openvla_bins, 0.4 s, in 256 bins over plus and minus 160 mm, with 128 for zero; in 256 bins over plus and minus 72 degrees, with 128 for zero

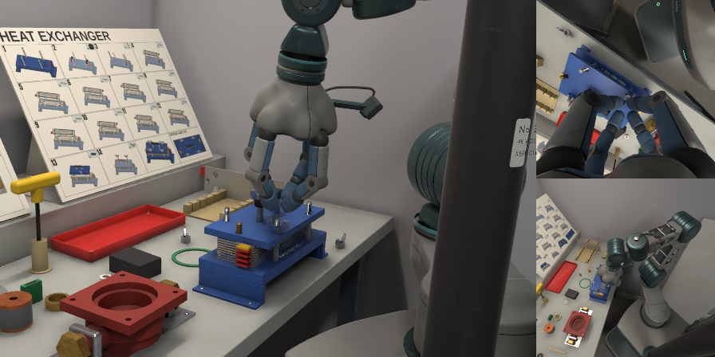R 15 22 812, -14 91 39, -66 21 -73, 16, tips 0 -18 157, 16 0 156, 0 17 156, -16 0 156. Base. Camera 369, 5 -96 -26

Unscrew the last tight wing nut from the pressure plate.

128 122 126 116 202 160 2 128 131 127 124 128 126 128 125 127 131 128 126 128 128 128
